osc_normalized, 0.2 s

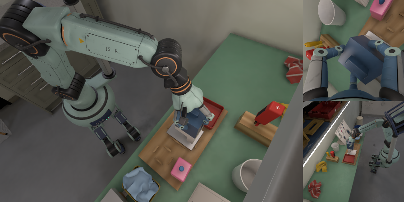R 494 298 236, 46 11 -88, -86 -17 -48, 65, tips 0 -28 145, 42 23 146, -39 22 146. Base. Camera 576 101 722, -44 22 -87, 63 77 -12

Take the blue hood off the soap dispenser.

[-0.002, -0.001, 0.053, 0.000, 0.000, 0.000, 0.30, 0.000, 0.000, 0.000, 0.000, 0.007, 0.002, 0.006, 0.008, 0.002, 0.000, 0.000, 0.000]
